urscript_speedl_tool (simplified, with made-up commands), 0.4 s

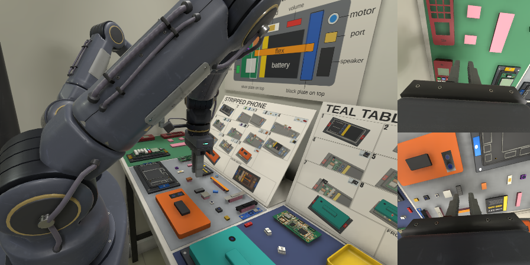R 2 283 561, 0 100 0, -37 0 93, 21. L -189 257 1024, 0 100 0, 49 0 -87, 18. Base. Camera 348, 1 28 96, 100 -3 0

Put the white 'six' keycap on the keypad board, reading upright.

right: speedl(in_tool([-0.102, -0.259, -0.001, 0.01, 0.00, 0.11]), a=5)
right: rq_move(207)
left: speedl(in_tool([0.000, 0.001, -0.001, 0.00, 0.00, 0.00]), a=5)
left: rq_move(214)
set_base([0.000, 0.000, 0.000])
